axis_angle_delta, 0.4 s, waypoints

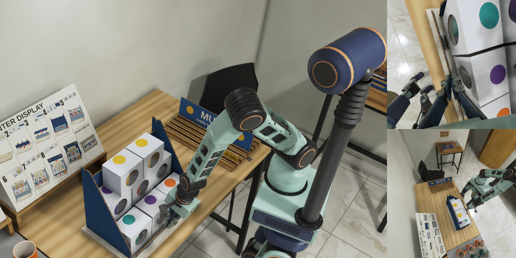R 365 198 42, 26 -7 -96, 94 -22 27, 3. Base. Camera -36 1201 1388, 25 -72 -64, -91 -40 9

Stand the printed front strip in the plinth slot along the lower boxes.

position: 1.0 -0.1 -0.1; rotation: 0.38 0.92 -0.03 1.4; gripper: 0.0
base: 0.1 0.0 0.0
